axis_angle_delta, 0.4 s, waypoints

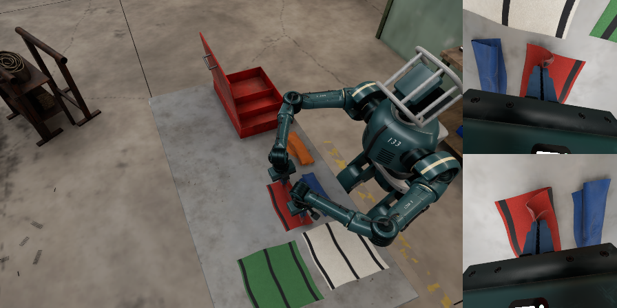R 473 -94 71, -21 0 -98, -98 1 21, 2. L 473 84 72, -21 0 -98, 98 -1 -21, 2. Base. Camera 951 616 1319, -19 -59 -78, -94 34 -3

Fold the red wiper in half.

right position: 2.6 -0.1 -3.1; rotation: -0.07 1.00 0.03 5.7; gripper: 0.2
left position: 2.6 0.1 -3.1; rotation: 0.04 1.00 -0.08 5.7; gripper: 0.2
base: 0.0 0.0 0.0
